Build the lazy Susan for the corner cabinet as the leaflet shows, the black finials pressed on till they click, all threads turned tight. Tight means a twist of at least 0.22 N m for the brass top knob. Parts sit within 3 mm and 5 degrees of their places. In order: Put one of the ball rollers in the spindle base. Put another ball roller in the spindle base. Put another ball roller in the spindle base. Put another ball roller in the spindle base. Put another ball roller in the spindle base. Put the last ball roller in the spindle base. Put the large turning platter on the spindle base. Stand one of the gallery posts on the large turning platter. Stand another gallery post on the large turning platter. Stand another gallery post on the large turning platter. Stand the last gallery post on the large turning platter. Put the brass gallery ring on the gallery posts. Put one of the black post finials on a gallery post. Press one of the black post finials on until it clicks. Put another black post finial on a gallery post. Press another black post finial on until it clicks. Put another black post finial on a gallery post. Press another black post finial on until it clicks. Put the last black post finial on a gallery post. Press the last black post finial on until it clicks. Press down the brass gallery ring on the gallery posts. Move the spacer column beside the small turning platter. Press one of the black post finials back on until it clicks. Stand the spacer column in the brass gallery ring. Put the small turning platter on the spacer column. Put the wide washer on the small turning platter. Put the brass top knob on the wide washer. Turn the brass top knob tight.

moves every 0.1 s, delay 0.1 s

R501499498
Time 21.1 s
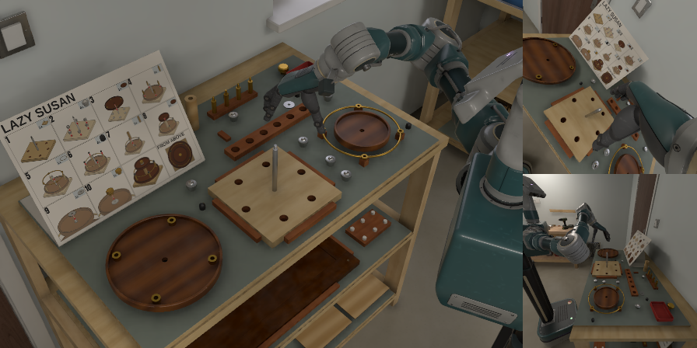C545 R515701486501600500408501538096t515488623i521606624m504606625r487607622l472604602e591684531

B502500495
B508501484
R500500499 B517501468
B526502452
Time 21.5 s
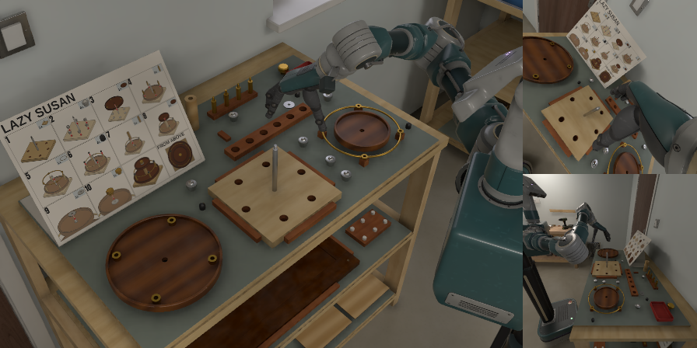C545 R516701489501600500409501541096t515488623i521606624m504606625r487607622l472604602e592684532

B532502440
B536502432
B538501428
B538501429
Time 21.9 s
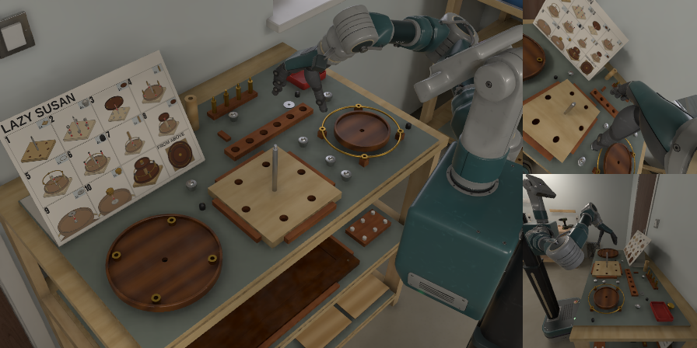C545 R519701509501600500418501557096t515488623i521606624m504606625r487607622l472604602e602684537

B535501434
B530501442
B523501454
B516501469
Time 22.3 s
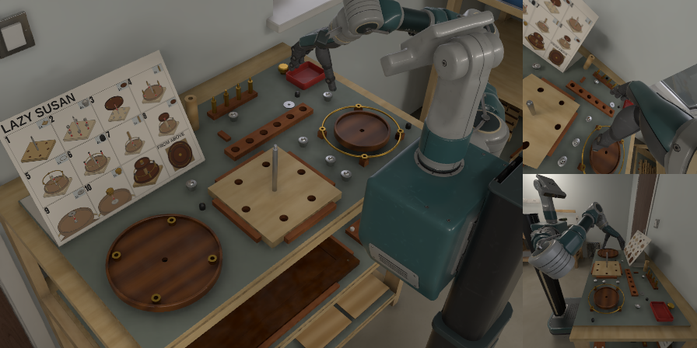C545 R526701527501600499428501570096t515488623i521606624m504606625r487607622l472604602e614684541

B507501486
hold
hold
hold
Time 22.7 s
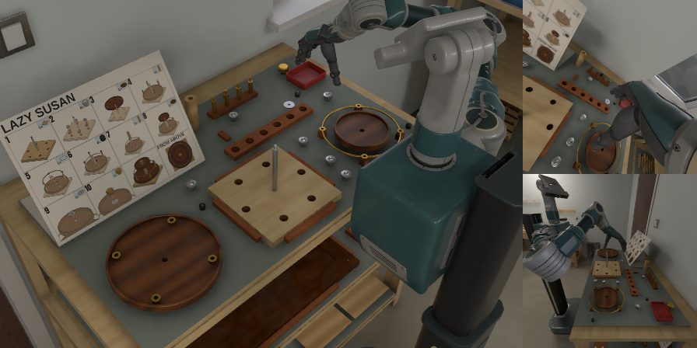C545 R529701532501600500433501574096t515488623i521606624m504606625r487607622l472604602e618684541

hold
hold
hold
hold
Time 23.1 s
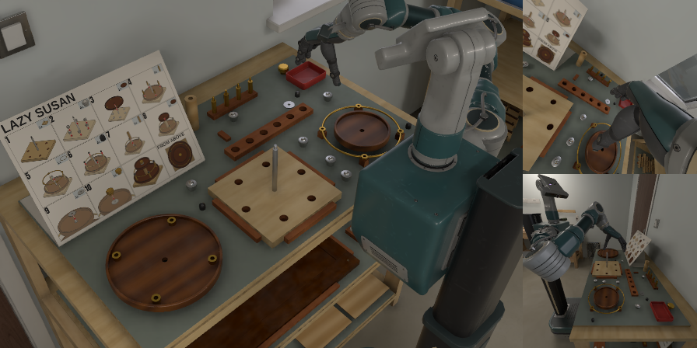C545 R529701533501600499432501574096t515488623i521606624m504606625r487607622l472604602e618684541

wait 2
Ri501500500m501500500r500484501l500495502
Ri502500500r500456492l502471507
Rm502500500r502438465l506442491
Ri502500500r503451448l507441464
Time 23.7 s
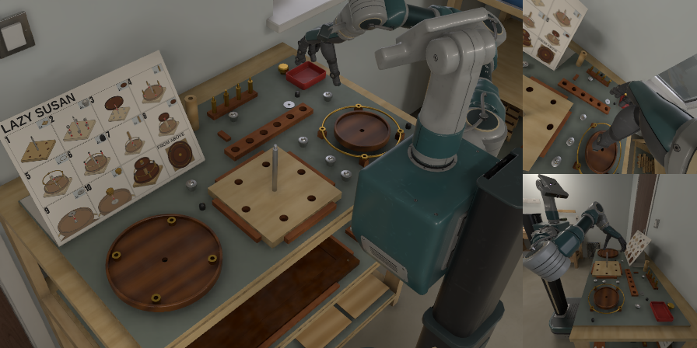C545 R529701533501600500432501574096t515488623i522605624m505606625r487576619l473586608e618684541

Rr503477457l505466455
Rr501496479l501493467
Rl500501486
Rt500501500i500496501m500498500r500501496l500500494
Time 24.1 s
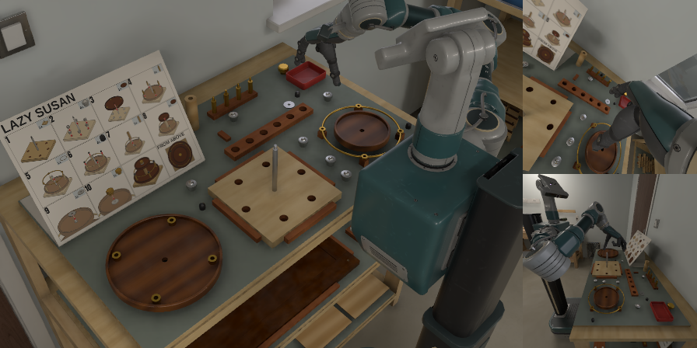C545 R529701533501600500433501574096t515488623i524605624m506606625r490539570l478539563e618684541

R499493499t500507501i500490501m500493500
R499487500t500511501i500486501m500488500
R498503503t500514501i500488500m500488500r500500499
R496529506t500513500i500489500m500488500
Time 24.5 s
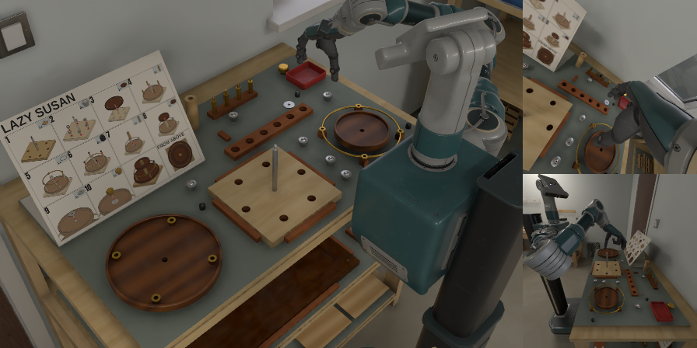C545 R529699533501600499432501574088t515494624i524595626m506600625r490540567l478539559e617683541

R496547507t500512500i500489500m500488500
R496551507t500514500i500489500m500488500
R496551507501499501500t500513500i500490500m500488500
R495551507t500504500i500495500m500495500
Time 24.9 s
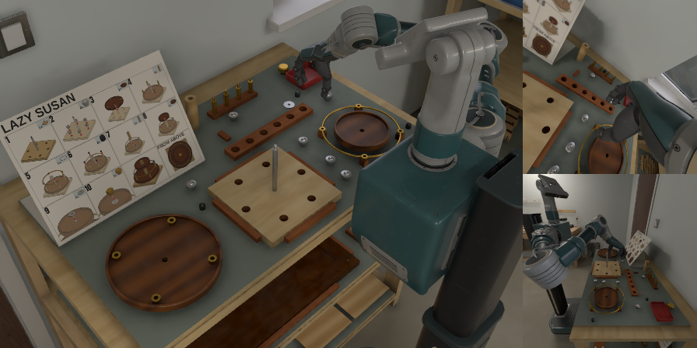C545 R527715536501600499432501574058t515510624i524581626m506584625r490540566l478539559e620690541

R495551507t500502500i500497500m500495500
R495550507t500499500i500498500m500499500
R495549507t500509499i499494499m500495499r500500498l501500499
R496547507t500503500i500499500m500498500r500500499l501500500
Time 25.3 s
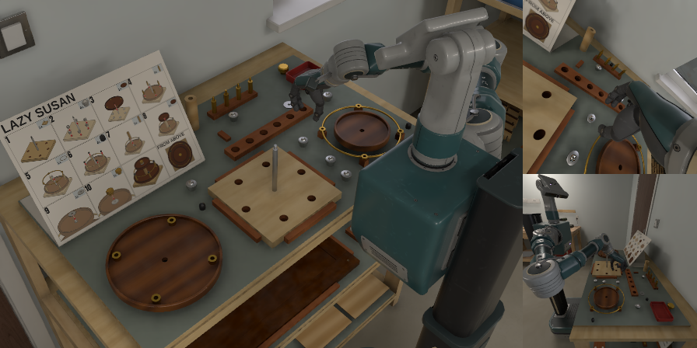C545 R525739540500600500432501573045t515516624i524575626m506577625r490540566l478539559e623698539

R497538505t500507499i500497499m500496499
R498527502t500498500i500503500m500500501r500500501l500500501
R499515500i500502500
hold
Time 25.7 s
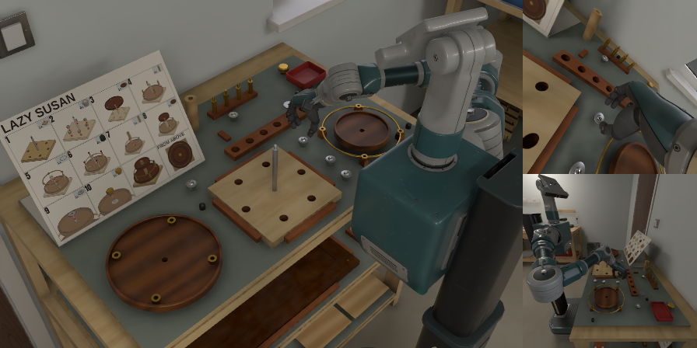C545 R524754542500600500432500573037t515521624i523573625m506574625r490540566l479539559e623704539

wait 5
R500499498
hold
R500499498
hold
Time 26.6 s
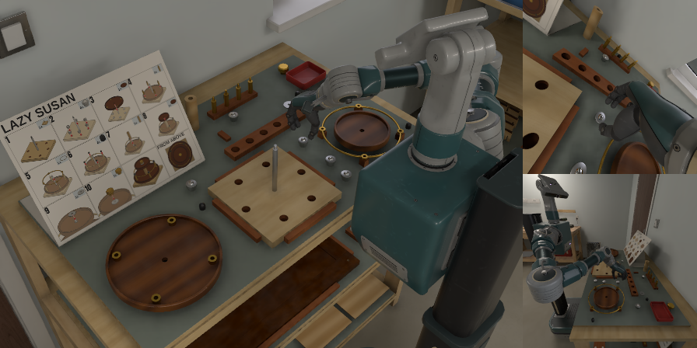C545 R524754542500600500432500573041t515519624i523575625m506575626r490540566l479539560e623705538

hold
R500508498
R501516497501499499500e501503499
R501520498e500503499
R500517499
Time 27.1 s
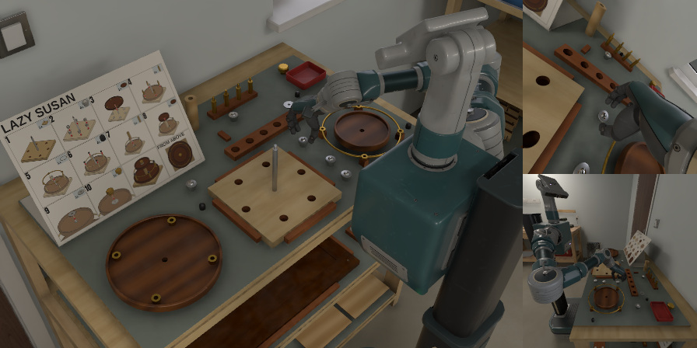C545 R524759542501600501431500573041t515519624i523575625m506575626r490540566l479539560e623706538

R500510498
hold
hold
hold
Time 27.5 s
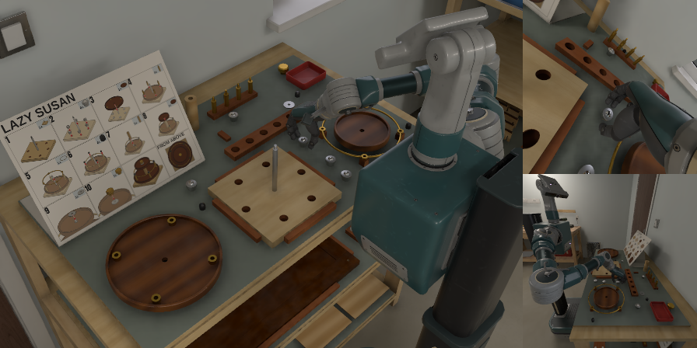C545 R524762542501600501431500573041t515519624i523575625m506575626r490540566l479539560e623707538

hold
Rt500504500i500496500m500494499
hold
Rt500504500i500495500m500494499
Rt500503500i500496500m500495500
Rt500503500i500496500m500496500
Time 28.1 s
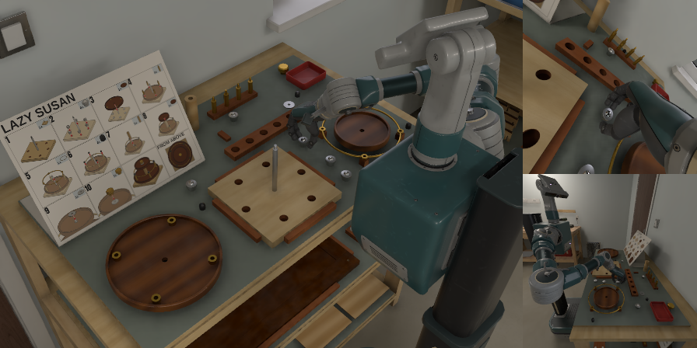C545 R524762542501600501431500573032t515523624i523571625m506569625r490540566l479539560e623707538

Rt500503500i500496500m500496500
Rt500503500i500496500m500496500
Rt500503500i500496500m500496500
Rt500503500i500495500m500496500
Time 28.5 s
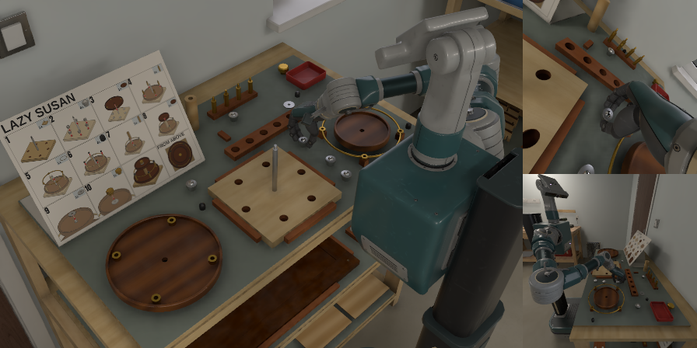C545 R524762542501600501431500573025t515525624i523566625m506565625r490540566l479539560e623707538

Rt500499500i500495500m500501500
Ri500497500
R500500499t500507499i500498499m500497499r500500499l500500499
Rt501514497i499497498m500493498r500500497l500500497
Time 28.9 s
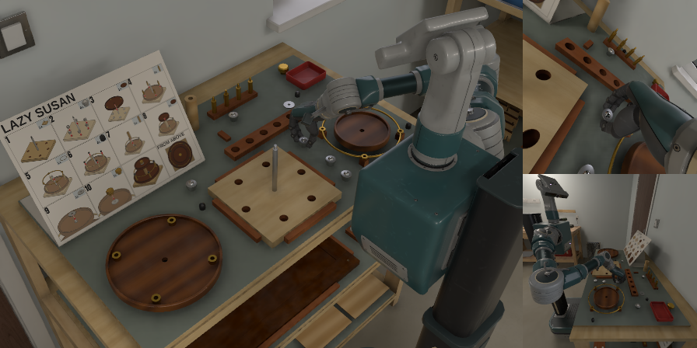C545 R524762542501600501431500573022t515525624i524562626m506563625r490540566l479539560e623707538

Rt501510498i499499499m500495499l501500497
R500493499t501509498i499497499r500500497
R500483498t501510498i499495499m500495498r500500497l501501497
R494476493500497500500t500511497m500494497
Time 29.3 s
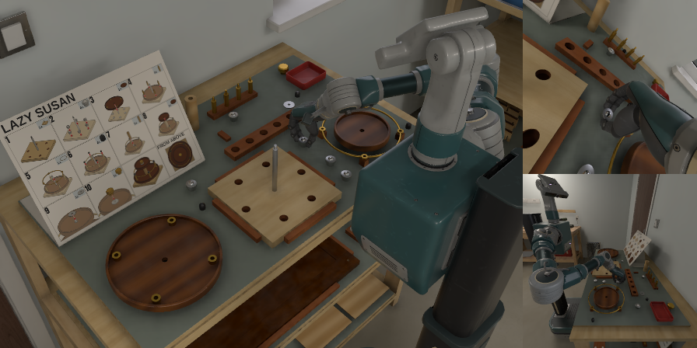C545 R524762542501600500431500573020t516528624i523563625m506563626r490540563l479539557e623706538

R484478484500491500500t500512497i499493498m500493497r500500497
R475485476500486500500r500500497l500500498
R471494472500484500500l500500498
R471498471500483500500r500501497l500500498
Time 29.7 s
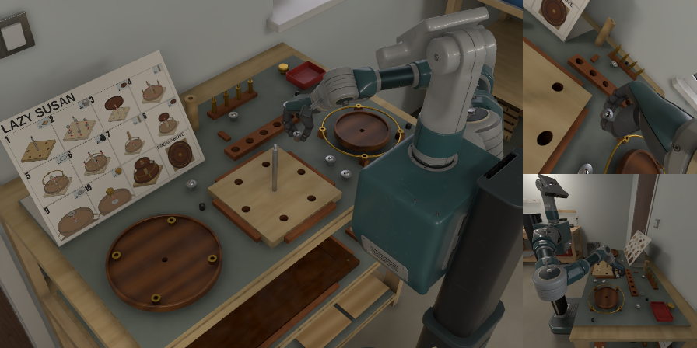C545 R519753536501600500423500564019t516528624i523562625m506562625r491540560l479540554e618705540

R471499471500482501500
R472499472500483501500
R473500473500484501500r499501499l500501499
R477501477500486500500
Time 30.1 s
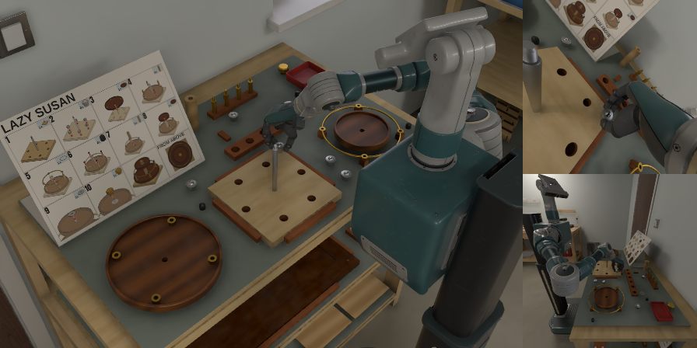C545 R507753525500600501410500543019t516528624i523562625m506562625r491541557l479540552e607707541

R484504484500490500500
R492504490i500494499r500501499l500501499
R498502495500498500500
hold
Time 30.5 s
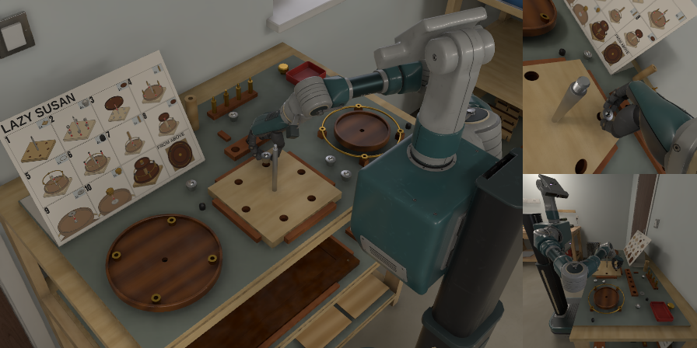C545 R500754518500600500404500529019t516528624i523562625m506562625r490541557l479541551e600708542

R500499499500500501500
hold
hold
R500504499499500500500
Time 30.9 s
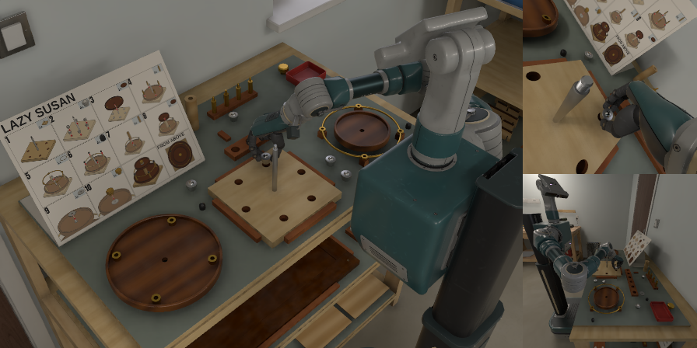C545 R500755517500600500404499529019t516528624i524562626m506562625r490542556l478542551e601708542

R500508500499500501500
R501509500
R501507499
R500503498500500500500
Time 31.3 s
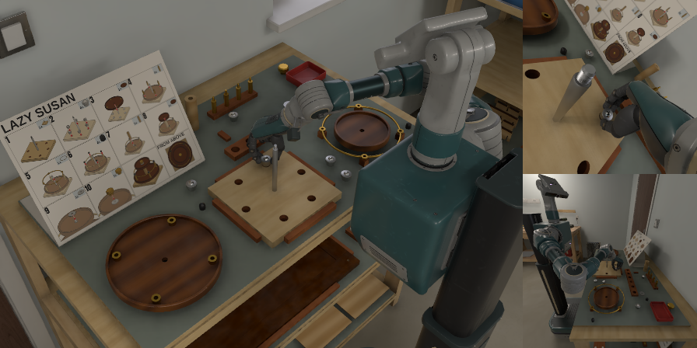C545 R500757518499600499404499529019t516528624i524562626m506562625r490542556l478542551e602710541

hold
hold
R500500499
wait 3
Rt500506499i499497499m500497499
Rt499500500i500499500m500499500
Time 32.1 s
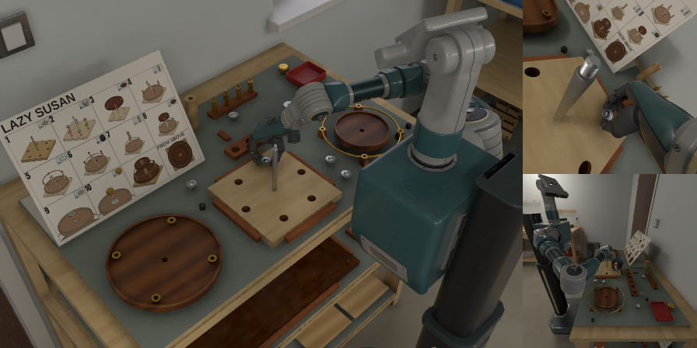C545 R500758518499600499404499529019t515528624i524562626m506562625r490542556l478542551e602710541

Rt500499500i500501500m500501500
Rt500499500i500502500m500502500
Rt500499500i500503500m500503500
Rt500498500i500503500m500503500
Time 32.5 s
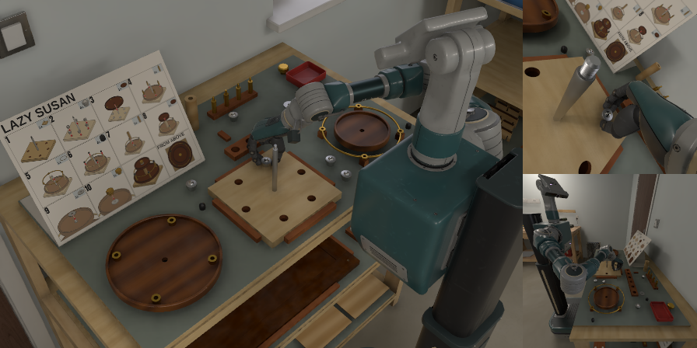C545 R500758518499600499404499529023t515526624i524563626m506564626r490542556l478542551e602710541

Rt500492500i500511500m500509500r500500503l500499503
Rm500509500r500499504
Rt500495500r500498508l501498506
Rl500499503
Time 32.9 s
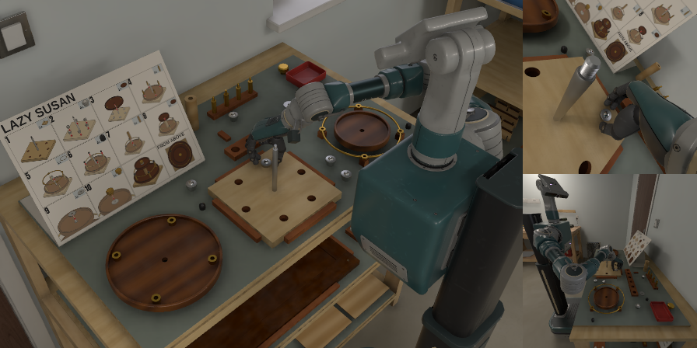C545 R500758518499600499404499529037t515520624i524572626m506572626r490542558l478541553e602710541

Ri499501500
Rr500500502l500500502
R499493498r500500502
R497482497500501500500
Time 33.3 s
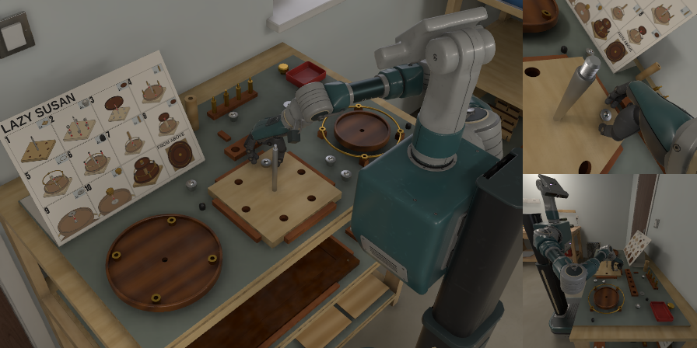C545 R500758518499600499404499529041t515518624i524575626m506575626r490540564l478540556e602710541

R485478493500505500500l500500502
R467486488500511500500
R454495483500515499500
R449499481500516499500
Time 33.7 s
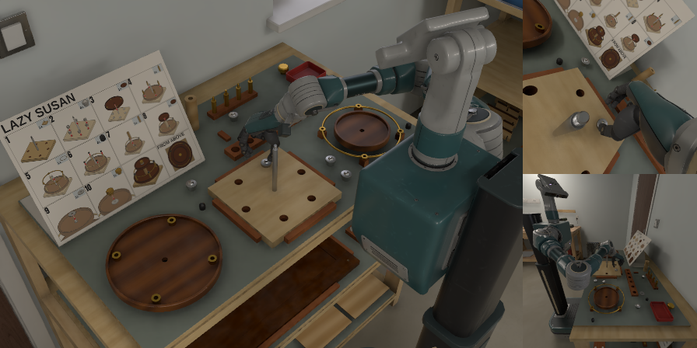C545 R493752515499600499407499536041t515518624i523575626m506575626r490540566l478540559e593709541

R450500480501516499500
R451500480501516500500l501499500
R451500481501516500500
R452500482500516500500
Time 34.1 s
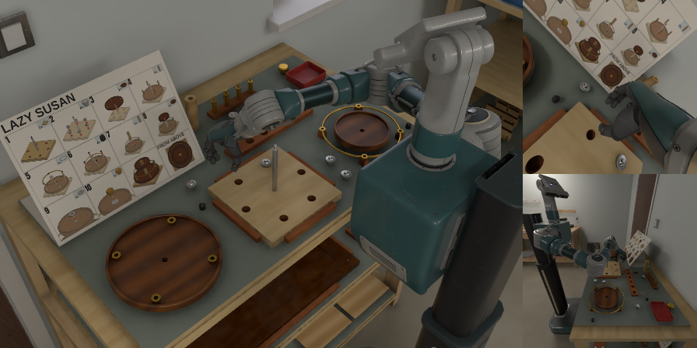C545 R472752507500600499418500557041t515518624i523575626m506575626r490540566l478539559e565711535

R460503484500514500500
R473506489501509500500
R486506494501505500500
R495503498
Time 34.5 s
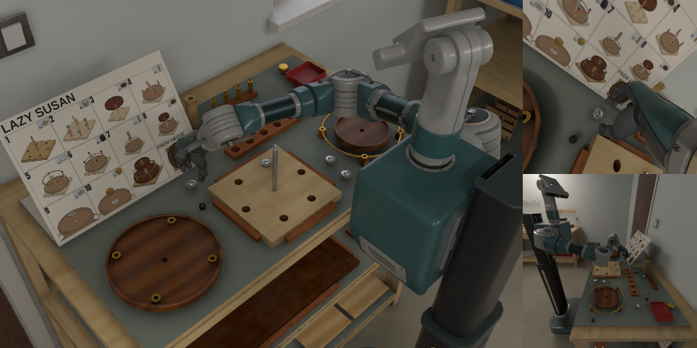C545 R455753501501600500430501572041t515518624i523575626m506575626r490540566l479539559e546710523

hold
hold
hold
hold
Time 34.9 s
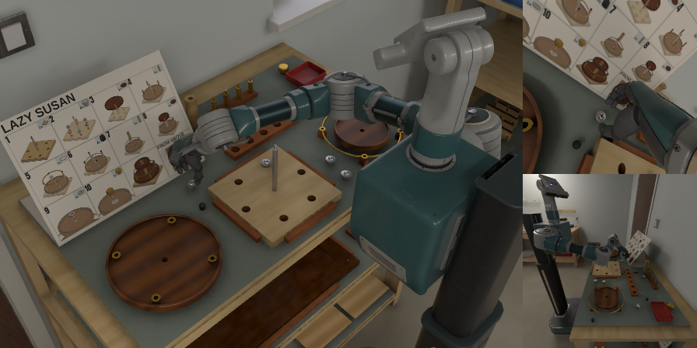C545 R454754501500600500432500573041t515518624i523575626m506575626r490540566l479539559e545711522

R500509500
R501518501501500500500
R501521501
R501517499
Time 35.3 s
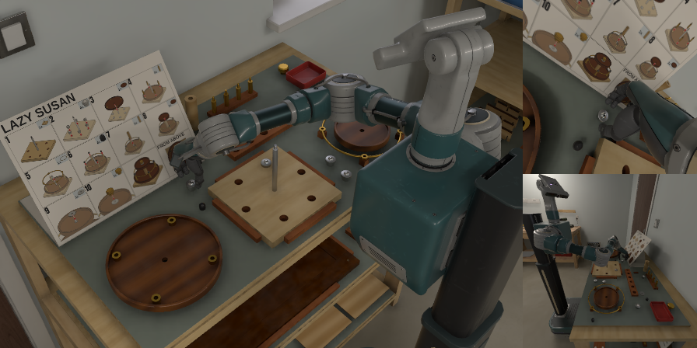C545 R454759501500600501431500573041t515518624i523575626m506575626r490540566l479539559e545712522

R500510499
hold
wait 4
Rt500503500i500496500m500497500
Rt500505500i500494500m500494500
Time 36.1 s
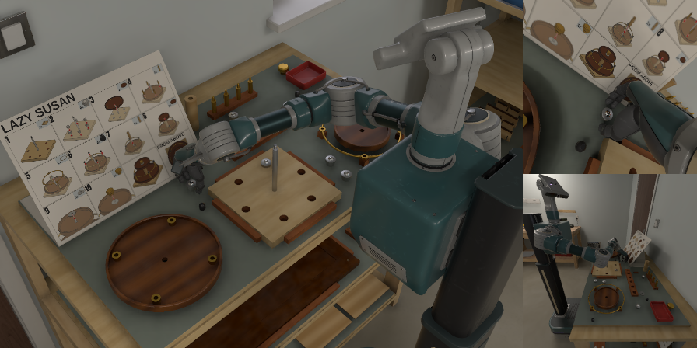C545 R454762501500600501431500573041t515518624i523575626m506575626r490540566l479539559e546714522

Rt500505500i500494500
Rt500505500i500494500m500494500
Rt500504500i500493500m500494500
Rt500504500i500494500m500494500
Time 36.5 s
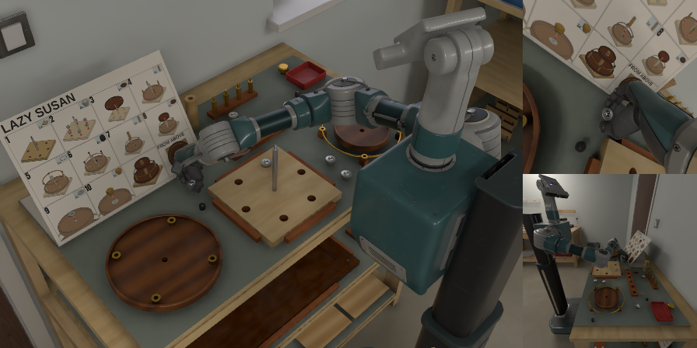C545 R454762501500600501431500573030t515523625i523568626m506568626r490540566l479539559e546714522

Rt500505500i500493500m500494500
Rt500501500i500498500m500494500
Rt500502499i500497499m500499499
Rt501509498i499495498m500497498r500500499
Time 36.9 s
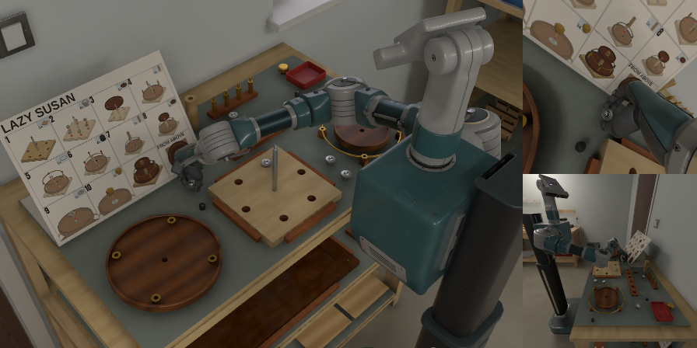C545 R454762501500600501432500573022t515526625i524563626m506562626r490540566l479539559e546714522

Rt501515496i499493497m500496497r500500497l500500497
Ri499493498m500495498l501500497
R500498498r500500497
R500489498i499492498r500500497l501501497
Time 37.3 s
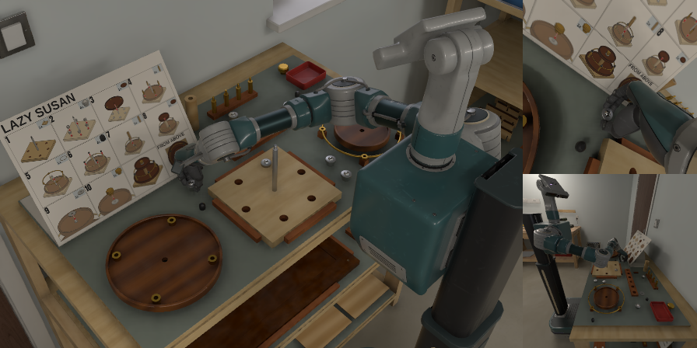C545 R454763501500600501431500573020t515527624i524562625m506562625r490540564l479539557e546714522

R503479497500499500500m500495498
R513477491500497500500r500500497
R525481483500494500500r500500497l500500498
R534489476500492500500e518503512
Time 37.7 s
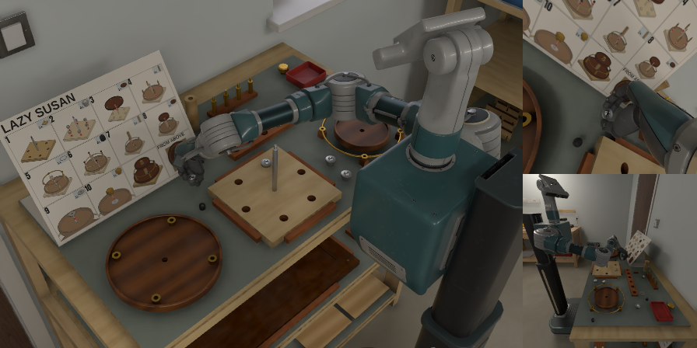C545 R456756500500600501430500572020t515527624i524562626m507562625r491540561l479540554e547711523

R539495473500492500500t502514496i498491497m499494497r500501497l500500498
R540500472500491500500t503516496i498490497m499493497l500501499
R540501472500491499500t503518495m499492497l500501499
R538501473499492499500i498489497m500493498r499501499
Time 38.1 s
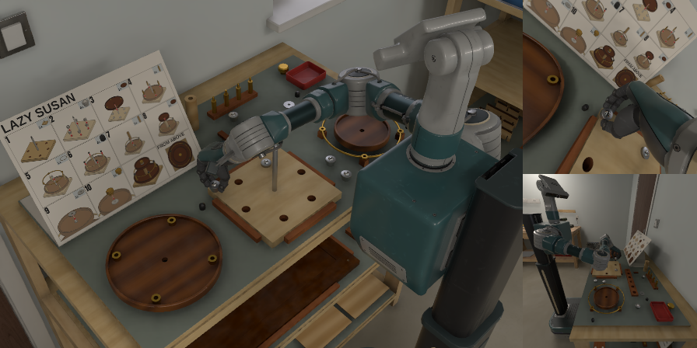C545 R472753490499600501422499563019t515528624i524562626m506561625r491540557l479540552e555712529

R535501475499492499500m500494498l500501499e515506506
R526503481500494499500r499501499e511508503
R516505488500496499500e507506501
R507504493t502515496i498490496m500495498r500502499
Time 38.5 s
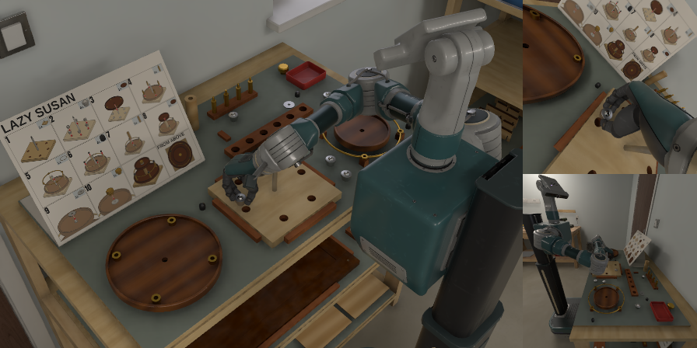C545 R487754481500600500416499554019t515528624i524563626m506561625r490541556l478541551e561715531

Rt501512497i498491497m500497499
R500500499
hold
hold
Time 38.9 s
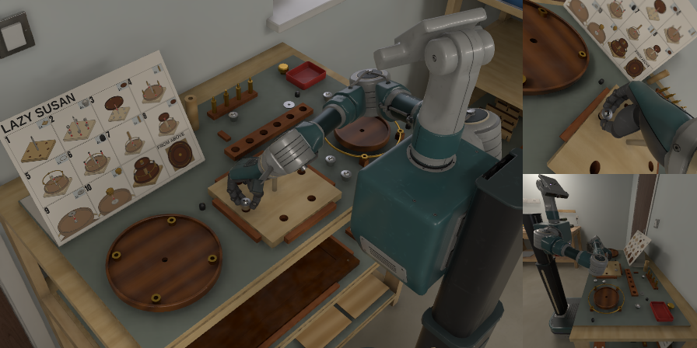C545 R489755480500600500415500553019t515528624i524563626m506561625r490543556l478541551e561715531

hold
R500504500500500502500
R501507501
R502509501
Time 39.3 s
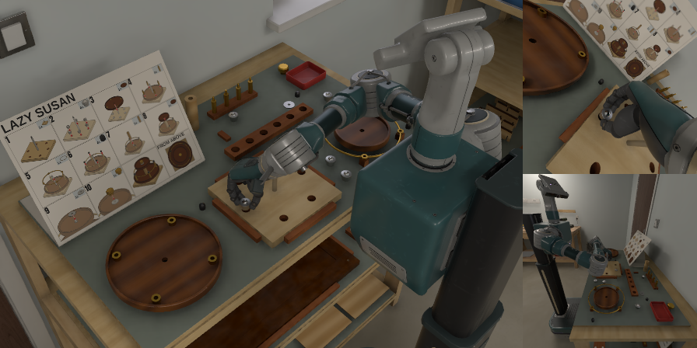C545 R488755480499600500415499553019t515528624i524563626m506561625r490543556l478541551e562716532

R500508500500500501500
hold
hold
R500500499
